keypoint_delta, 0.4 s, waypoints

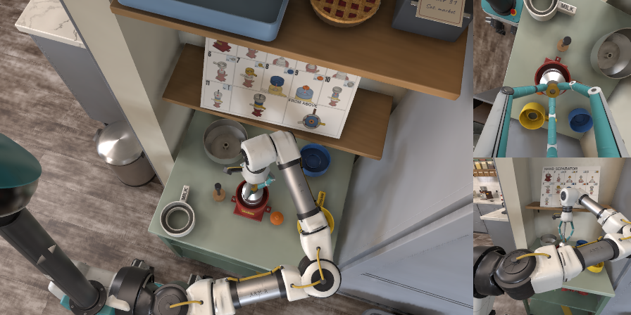R 52 1252 405, 0 100 0, 43 0 90, 23, tips 0 -17 199, 17 9 200, -15 9 199. Base. Camera 1474, 0 93 38, 100 0 0

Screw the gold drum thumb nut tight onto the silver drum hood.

R501500500489500534507500466t500518494i479488491m520488492 B500500500
